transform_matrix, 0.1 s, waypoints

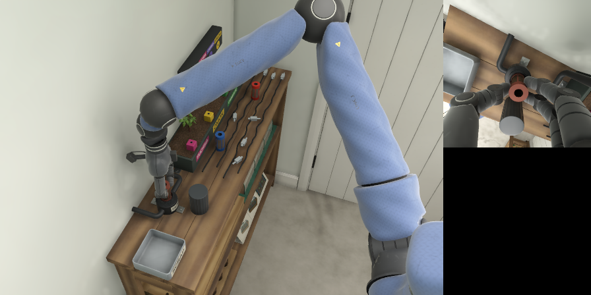R 703 -392 102, -1 -1 -100, 25 -97 0, 21, tips 0 -22 175, 15 21 178, -15 20 177. Base. Camera 361 301 1081, 16 -66 -73, -97 -23 -1
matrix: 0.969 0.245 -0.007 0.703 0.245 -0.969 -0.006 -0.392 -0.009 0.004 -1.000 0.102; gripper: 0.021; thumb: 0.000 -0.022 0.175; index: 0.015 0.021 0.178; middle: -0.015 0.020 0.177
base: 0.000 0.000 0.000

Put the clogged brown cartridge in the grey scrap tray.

matrix: 0.969 0.246 -0.009 0.703 0.246 -0.969 -0.004 -0.392 -0.009 0.002 -1.000 0.106; gripper: 0.005; thumb: 0.000 0.001 0.165; index: 0.015 0.000 0.169; middle: -0.015 0.002 0.170
base: 0.000 0.001 0.000
